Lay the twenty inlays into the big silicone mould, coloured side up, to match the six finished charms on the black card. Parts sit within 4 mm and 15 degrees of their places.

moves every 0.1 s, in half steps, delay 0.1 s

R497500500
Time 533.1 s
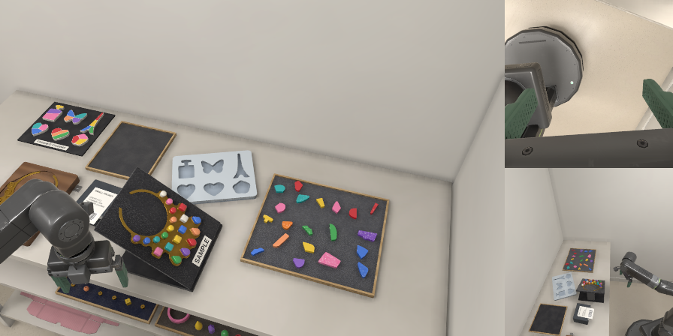C547 R418717366500600500600500510110e344667312

R497496500
R500490500e500490500
R500482500e500480500
R497472500e500470500
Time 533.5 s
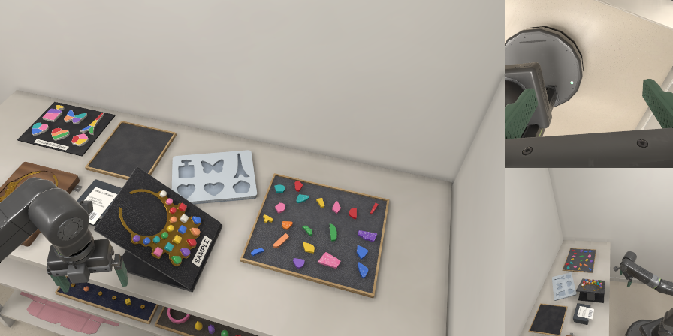C547 R419715366500600500600500510110e344666312

R497464500e500464500
R497456500e500460500
R499450498e500460500
R499450498e500460500
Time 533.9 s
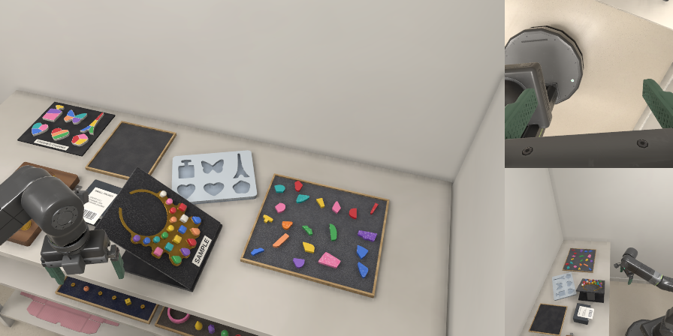C547 R418707366500600500600500510110e344659312

R498454501e501460502
R498458501e500460500
R497462500e500460500
R499462498e500460500
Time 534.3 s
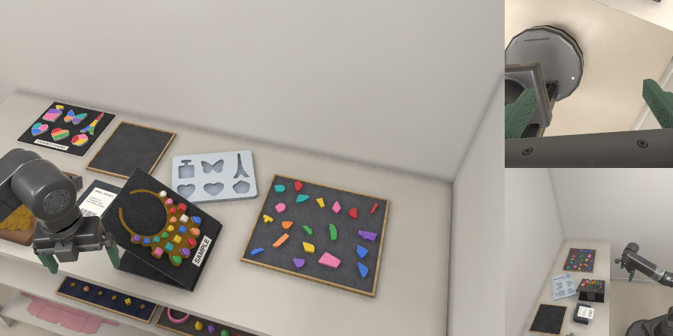C547 R418697366500600500600500510110e344650312

R499458498e500460500
R497460500e500460500
R497462500e500460500
R498460501e500460500
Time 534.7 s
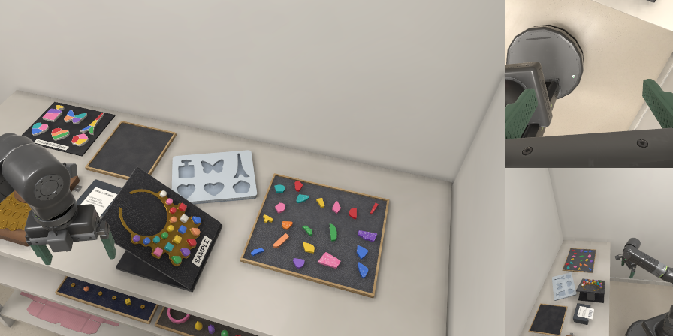C547 R418688366500600500600500510110e344641312

R500460500e500460500
R499458498e500460500
R497460500e500460500
R497458500e500460500
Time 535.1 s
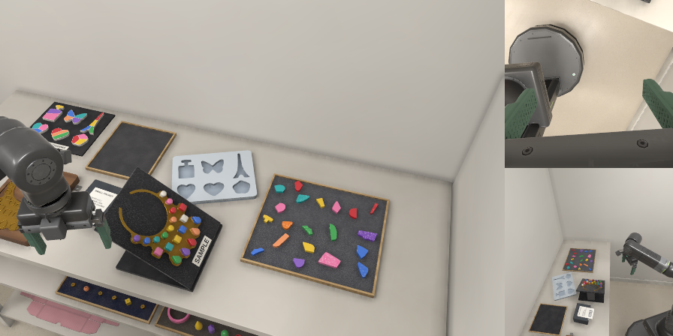C547 R419679366500600500600500510110e344632312

R497462500e500460500
R497462500e500460500
R497460500e500460500
R499458498e500460500
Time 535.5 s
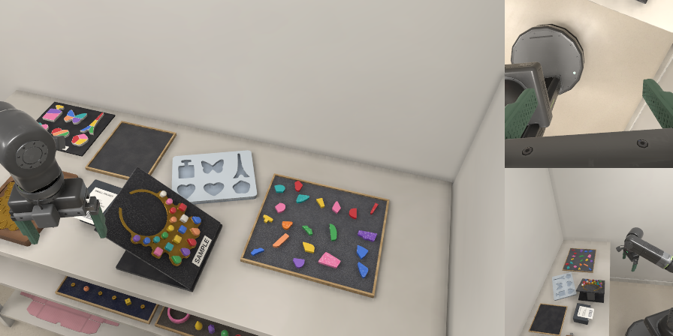C547 R418672366500600500600500510110e344623312

R499458498e500460500
R498460501e500460500
R498460501e500460500
R497460500e500460500
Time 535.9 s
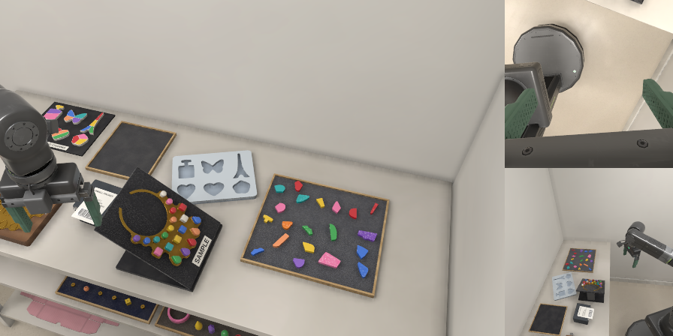C547 R418661366500600500600500510110e344614312

R497462500e499460498
R497470500e499460498
R497478500e499468498
R499486498e500484500
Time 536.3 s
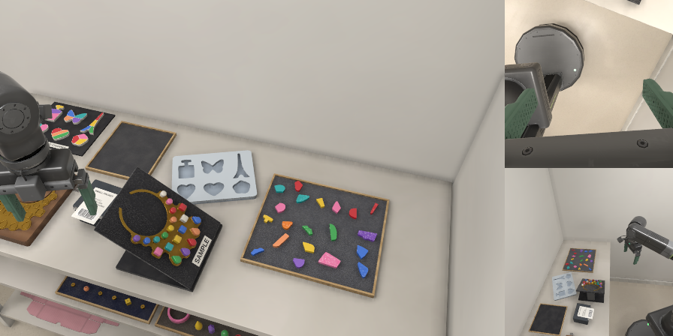C547 R418654366500600500600500510110e344605312

hold
hold
hold
hold
B500498499
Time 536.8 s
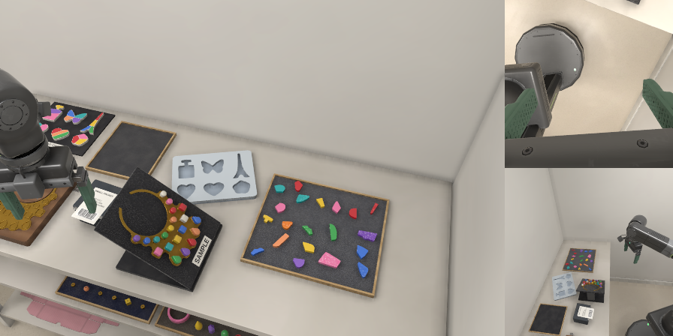C547 R419653366500600500600500510110e344603312

B502493497
B504485493
B506477489
B507468485
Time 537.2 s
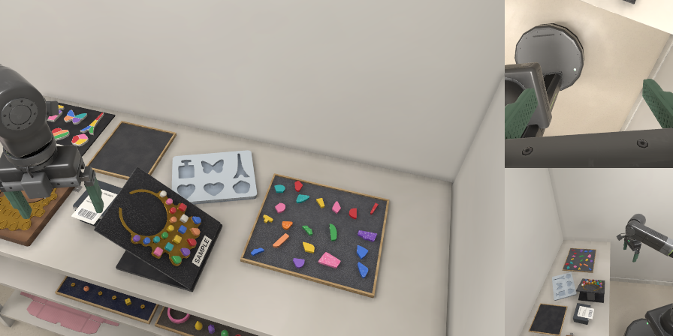C547 R423653366500600500600500508110e347603313

B509461481
B510454478
B512449475
B513444473
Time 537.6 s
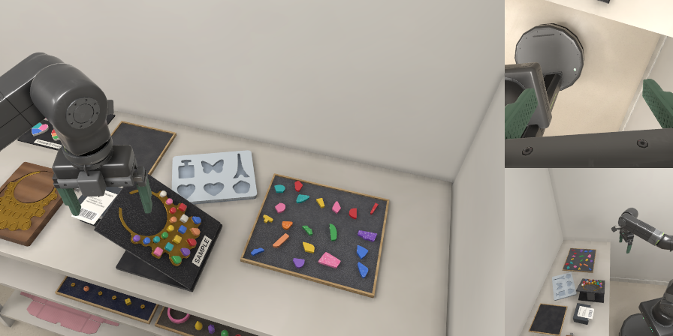C547 R446653367500600500600500502110e365603318

B513440471
R500500500 B514436469
B514434468
B514433467
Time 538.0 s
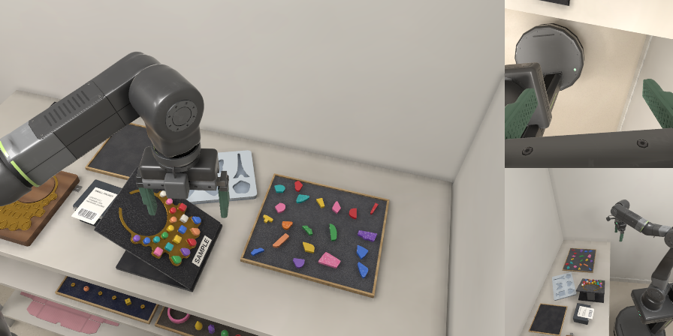C547 R479653365500600500600500493110e393603324

B514433467
B515434468
B514436470
B513439471
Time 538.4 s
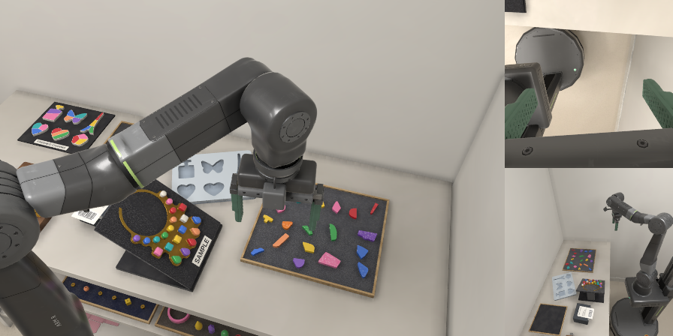C547 R515653359500600500599500483110e425603327

B513444472
B512449475
B510455478
B509461481
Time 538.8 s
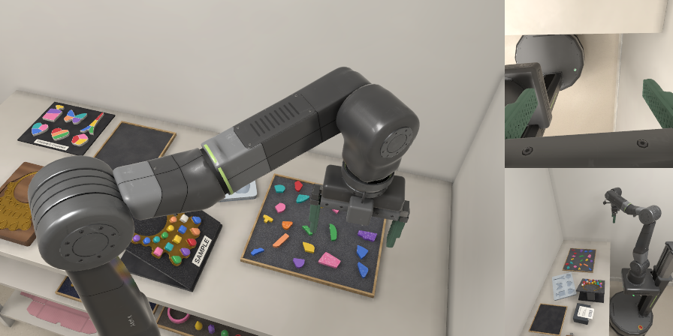C547 R544653352500600500597500475110e453603327

B507468485
B506476489
B504484492
B502493496
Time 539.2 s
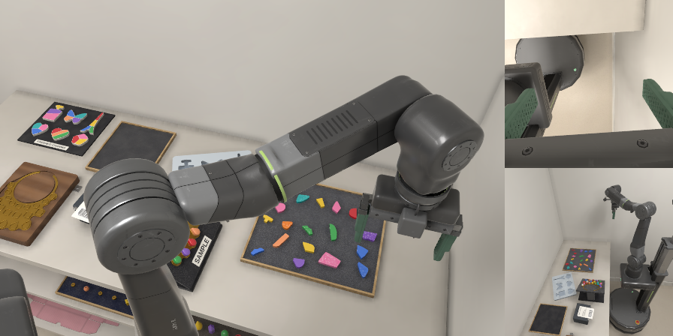C547 R559653347500600500596500471110e468603326

hold
hold
hold
hold
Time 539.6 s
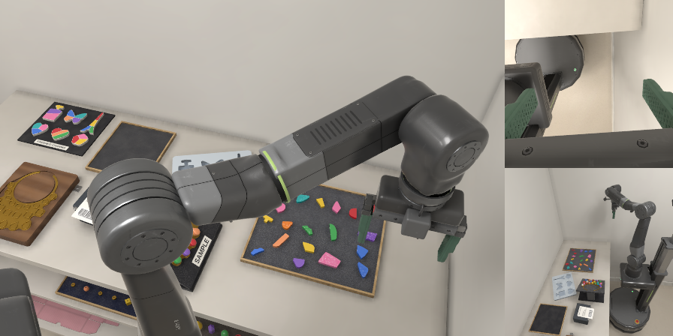C547 R560653347500600500596500471110e470603326

hold
hold
hold
E512504
E537512
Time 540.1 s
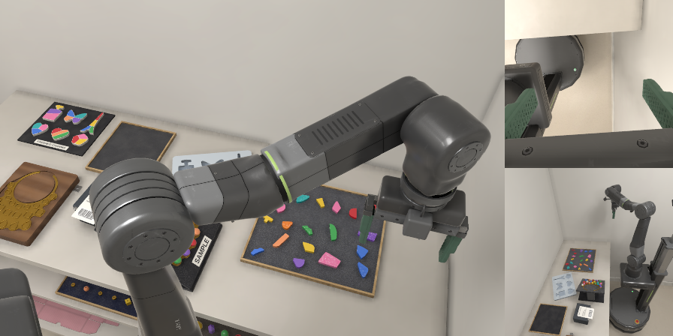C547 R560653346500600500596500470110e471603326

E571523
E601532
E618538
E618538
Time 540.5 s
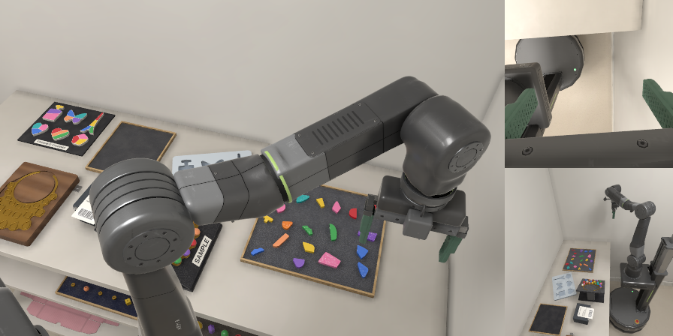C547 R560653346500600500596500470110e471603326

E601532
E570522
hold
hold
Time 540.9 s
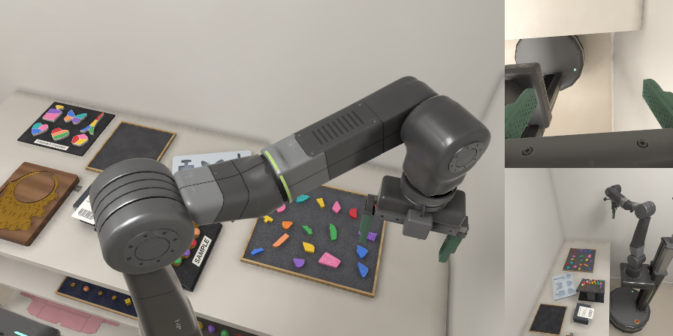C547 R560653346500600500596500470110e471603326

hold
hold
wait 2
R497500503
R490506514
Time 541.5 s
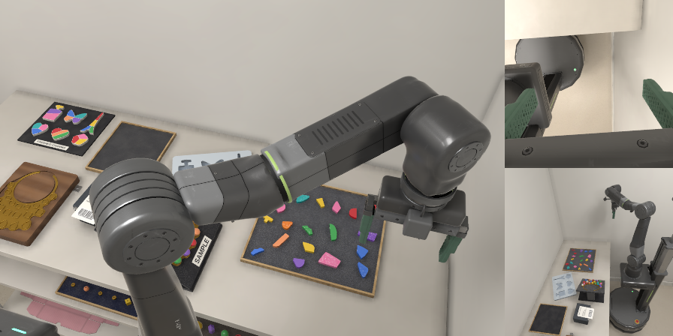C547 R560653347500600500596500470110e471603326

R482514529
R466526554
R454536575
R447542585
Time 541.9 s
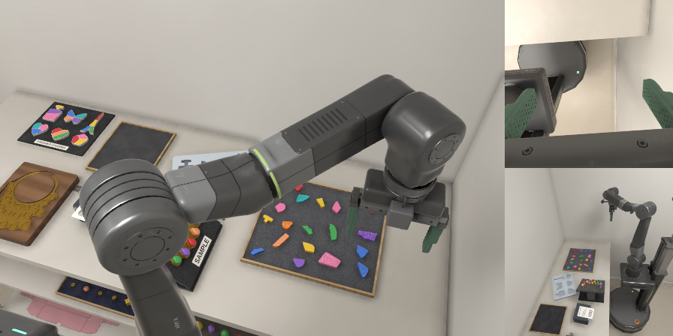C547 R555658355500600500596500470110e468603326

R444544590500502500500
R445544592
R444546590
R444546590502502499500
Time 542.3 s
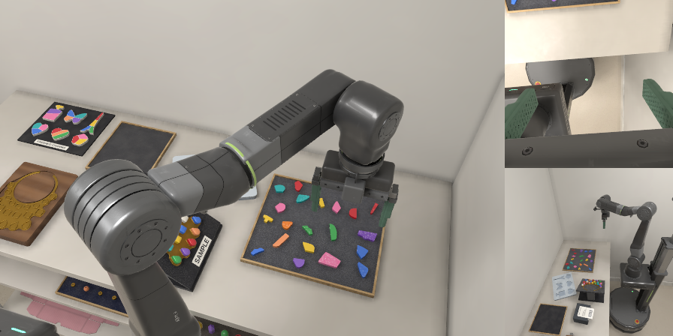C547 R545666373500600499595500470110e466603325

R447544587
R453538577
R461532564
R474520544
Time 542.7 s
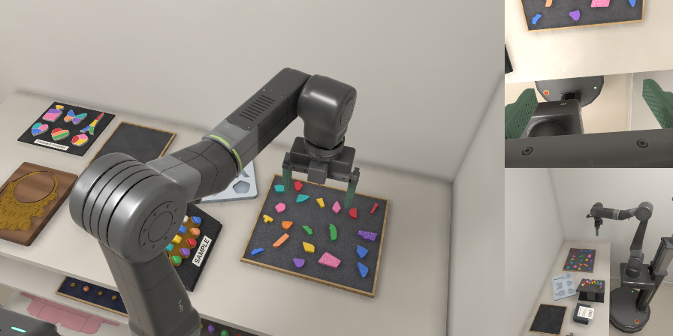C547 R532677393501600499595499469110e467603329

R485512526
R493506511
hold
hold
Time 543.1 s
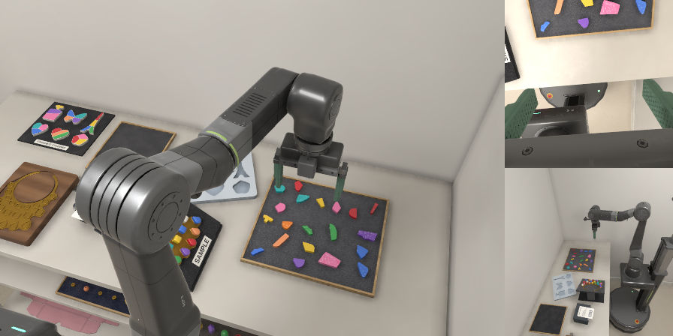C547 R529680398501600500595499469110e468603331

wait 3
R497498499
hold
hold
R500498500
hold
R506500506500500500460
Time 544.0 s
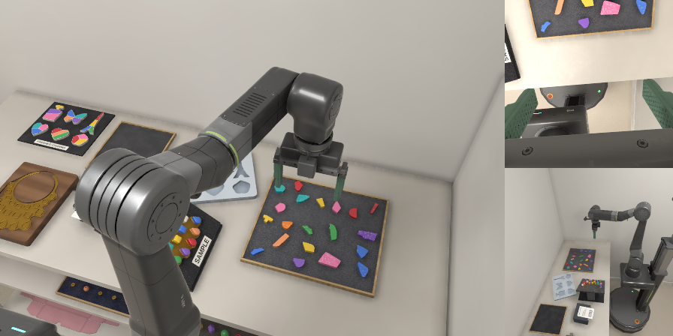C547 R529679398500600500595500469110e468603331

R517500520500500500460
R534500544500498500460
R555500571500494500500
R570502591500492500460
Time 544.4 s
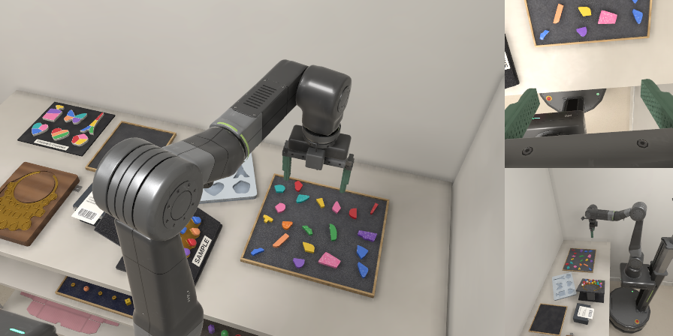C547 R535679405500600500595500470095e471604337

R576504598500492500460
R569526588500490500463
R552568568502488499500
R535600546502488499500
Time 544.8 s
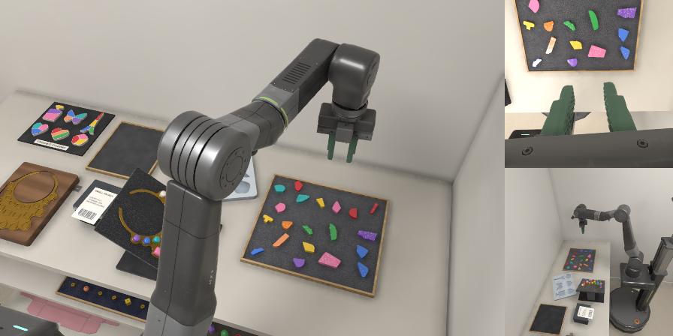C547 R549682423500600499597500476030e486611358

R521616529502488499500
R514622517502488499500
R507626510501490497500
R504626507501490497500
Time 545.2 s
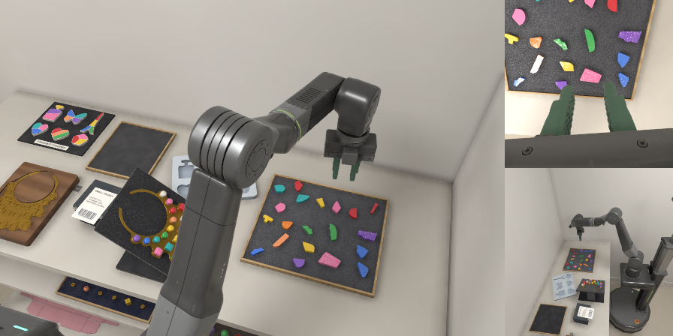C547 R556710432499600500599500486030e494619369

R504626505500488500500
R503624503500490500500
R501624502500492500500
R498612501502492499500
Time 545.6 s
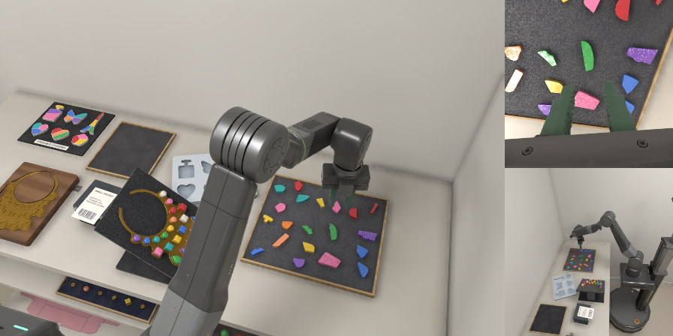C547 R557738433500600499600500494030e501627379

R499596498502494499500
R499572496
R497546499499498498500
R497522499
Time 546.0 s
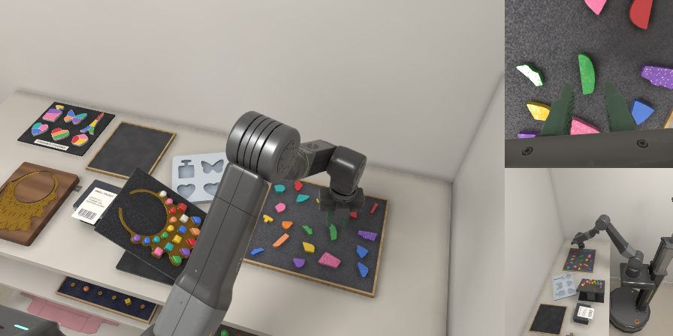C547 R557757433499600500600501497030e506636387

R497506499
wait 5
R497498499
hold
hold
R497506499
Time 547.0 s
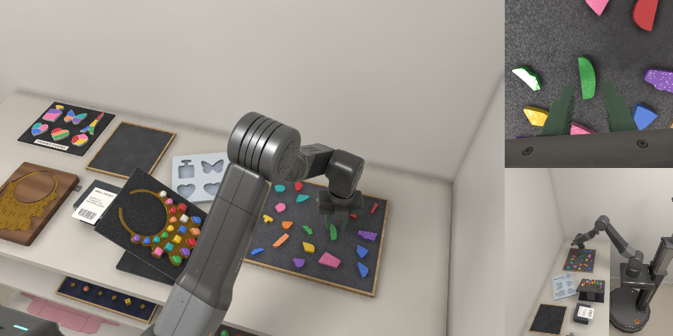C547 R557760433500600500600500498030e507638388

R498516501
R498526501
R498530501
R498524501
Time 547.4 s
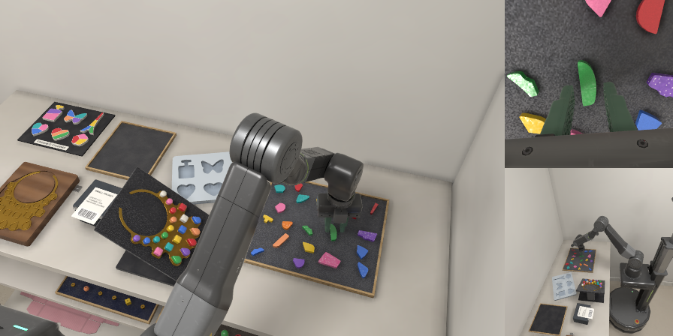C547 R557764434500600499600500498030e508640390

R497514499
hold
R497500499
R498498501500500500482
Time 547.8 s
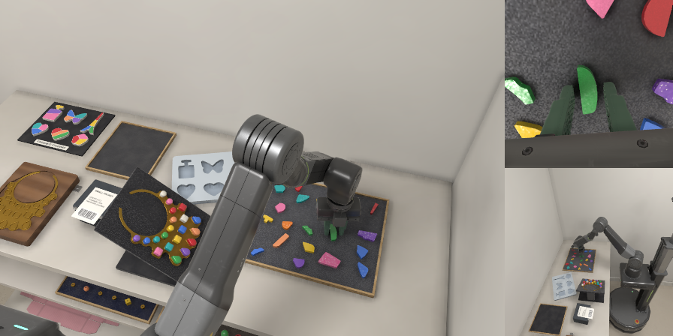C547 R557767434500600499600500498030e509642391

hold
R497498499
hold
hold
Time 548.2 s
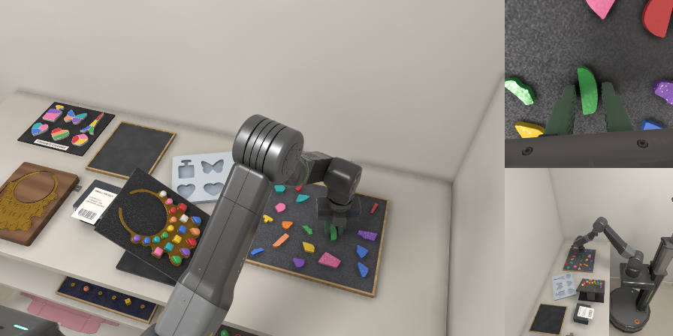C547 R557767434500600499600500498017e509642391

hold
hold
R499498498502500499494
hold
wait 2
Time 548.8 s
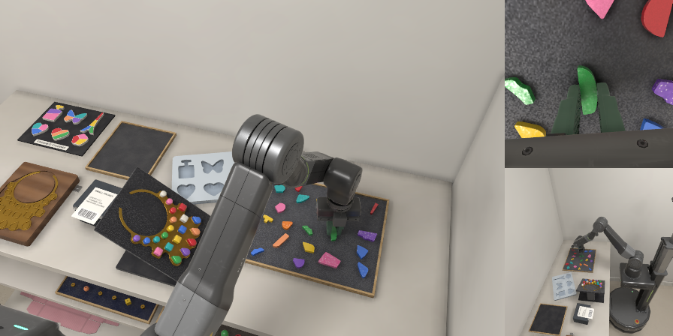C547 R557767434500600500600500498016e509642391

R497480499
R490458503500502500500
R461442516500508500500
R428438531498514501500
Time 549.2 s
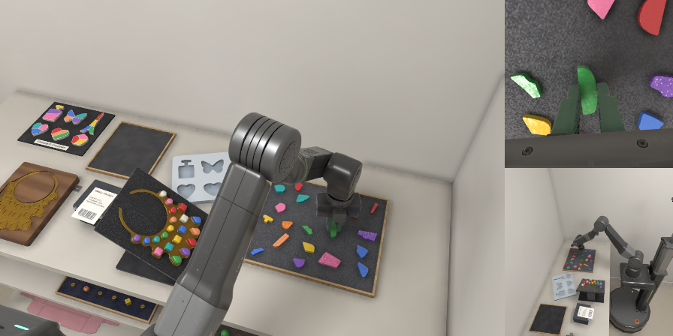C547 R555761435500600500600500496016e507639390

R399458546498520501500
R383484555500524500500
R377498557500526500500
R377498555502528501500
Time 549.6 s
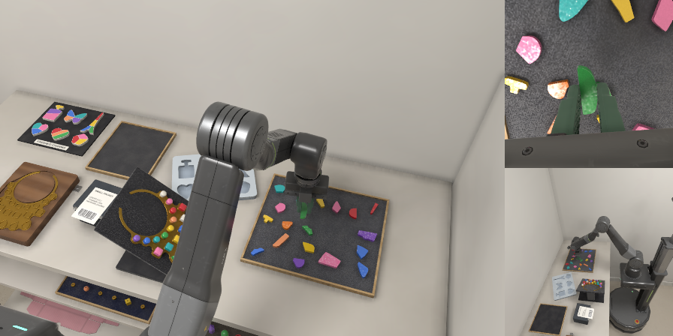C547 R533754445501600499598499480016e493633391

R379498554503530501500
R379498554501530502500
R379498556500528500500
R379498556500528500500
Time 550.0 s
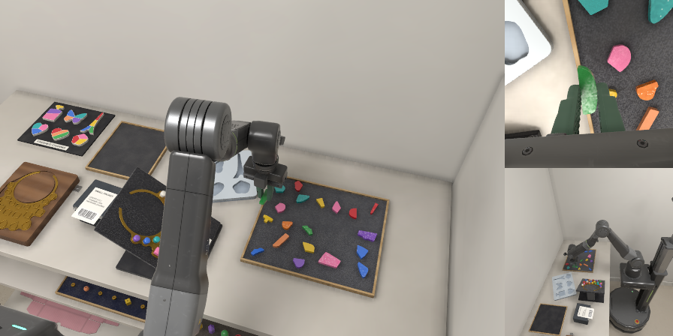C547 R509754456500600500592500462016e479633395

R379500554501526502500
R382504553501522502500
R401514545501516502500
R426524533500510500500
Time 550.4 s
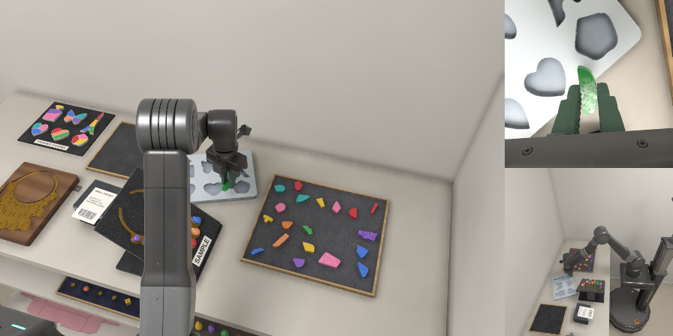C547 R480755470500600499582499443016e464636401

R461528516
R487526504503502501500
R499514498
hold
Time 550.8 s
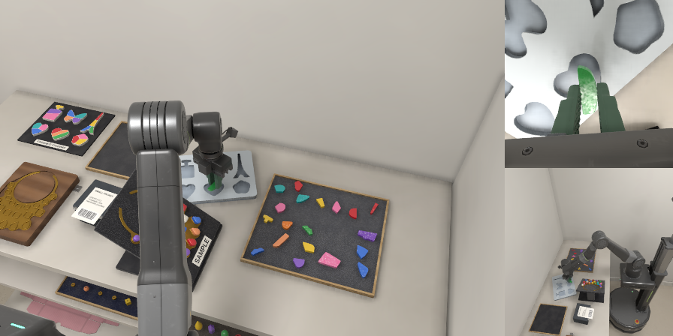C547 R472761474500600500580500440016e459641405

R501500497
hold
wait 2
R503498497
hold
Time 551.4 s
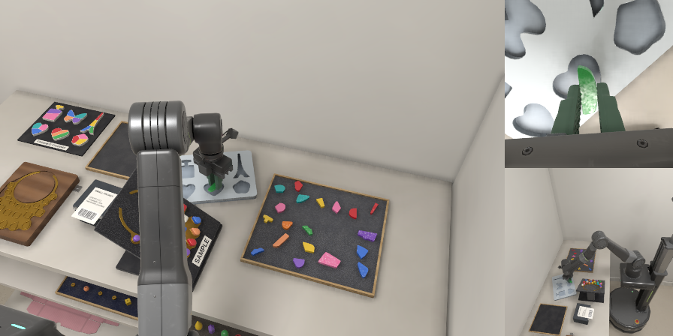C547 R472761474500600500580500440016e459642405

hold
hold
R504512501
R509524503
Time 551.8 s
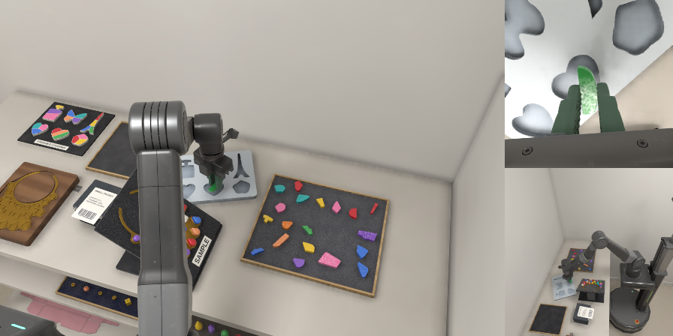C547 R472762474500600500580500440016e459642405

R507518502
hold
hold
hold
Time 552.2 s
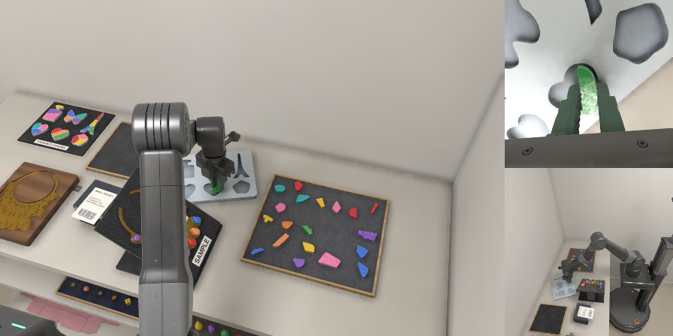C547 R473765474500600500580500440016e459644407

R501506497
R501512497
R503508497
hold
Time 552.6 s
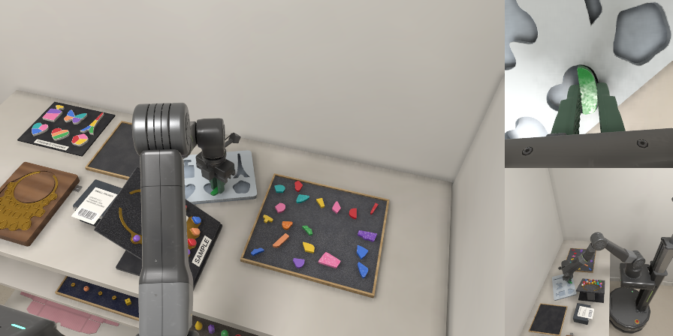C547 R473767474500600500580500440016e459645408

R503498495
hold
R501498497
hold
R501498497500500500510
R501498497500500500509
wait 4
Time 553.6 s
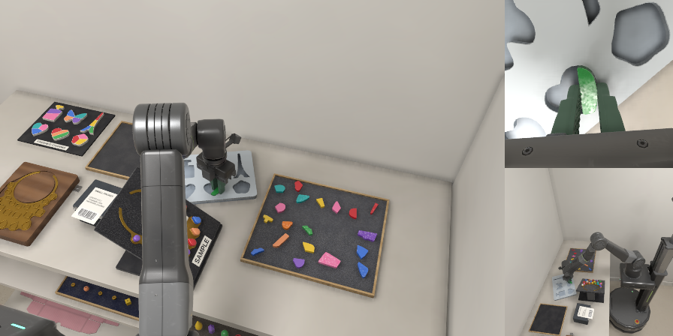C547 R474767474500600500580500440016e460645408

hold
hold
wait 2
R501482497500500500508
R510464497
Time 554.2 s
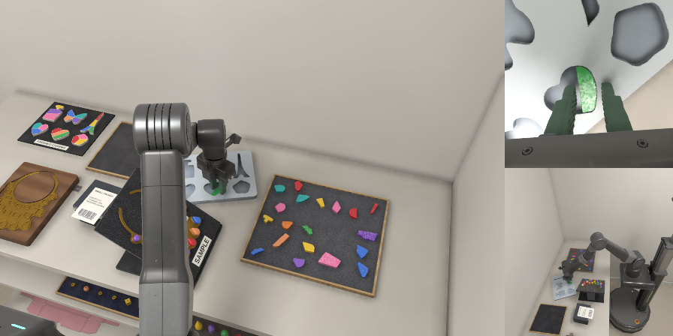C547 R474767474500600500580500440025e460645408

R545458488500496500500
R581464479500492500500
R605478474500488500500
R615492471500486500500
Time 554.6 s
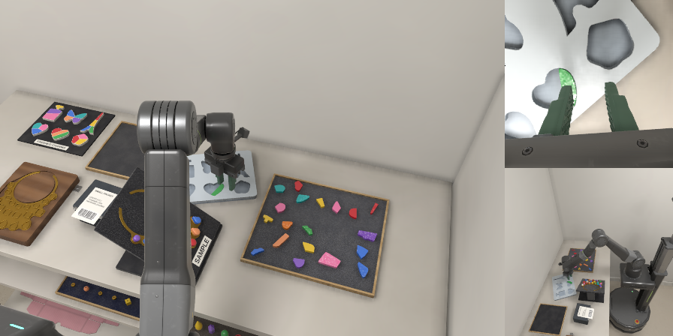C547 R483759472500600500582500443033e465640404

R616498470500484500500
R616498470500482500500
R616498470500482500500
R616498470500480500500
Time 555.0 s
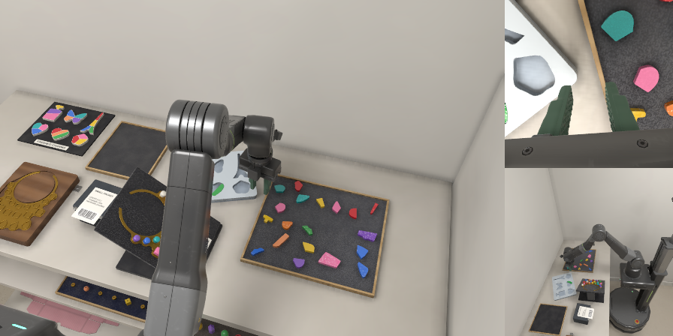C547 R509758466499600500588500453033e479640402

R616498470499480498500
R616498470501482497500
R615500471500482500500
R615500471500482500500
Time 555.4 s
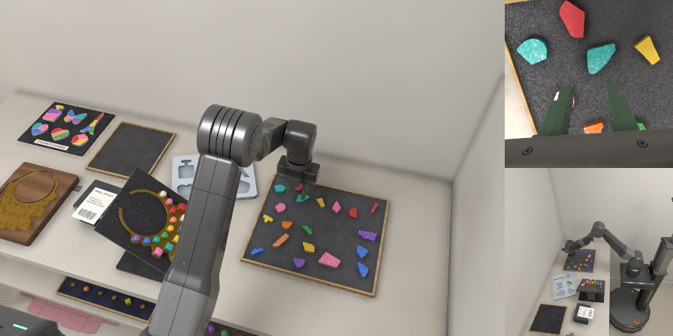C547 R532758460500600500594500465033e493642400

R615500471501484497500
R610498470499486498500
R597500474499490498500
R578504480500494500500
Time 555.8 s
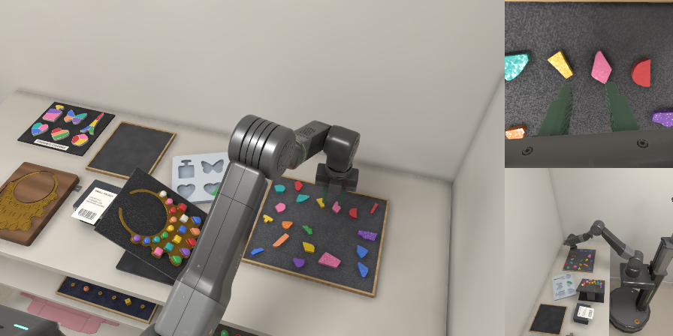C547 R560758453499600500598500479033e508648397

R550506487500496500500
R527508494
hold
R499500498
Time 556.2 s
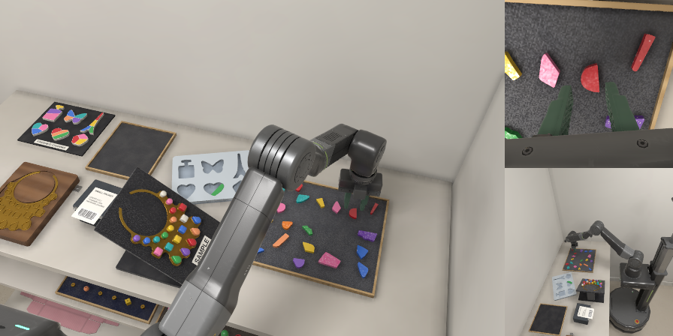C547 R573760450499600500598501483033e515653397

hold
hold
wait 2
R496498499
R494498500
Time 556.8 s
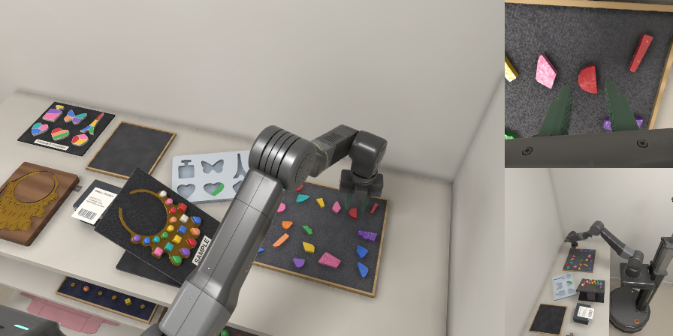C547 R573760450499600500598500482033e515653397

hold
hold
hold
R498504501
R498514501
